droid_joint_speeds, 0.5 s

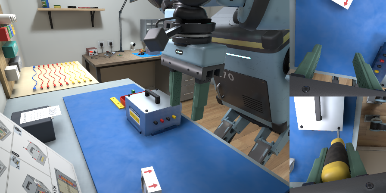R joints 161 7 -100 87 -51 90 150, 426 29 257, 1 -2 -100, -96 -28 -1, 29. L joints 148 36 -103 83 -68 96 -133, 561 224 202, 0 -1 -100, 1 -100 1, 55. Torso joints 358. Base. Camera 779 472 365, -42 -81 -40, -88 47 -1

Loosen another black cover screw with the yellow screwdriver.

[-0.09, 0.03, 0.03, 0.09, -0.10, -0.04, -0.10, 1.00, 0.00, 0.00, 0.00, -0.01, 0.00, 0.00, 0.00, 0.50, -0.002, 0.000, 0.000, 0.000]
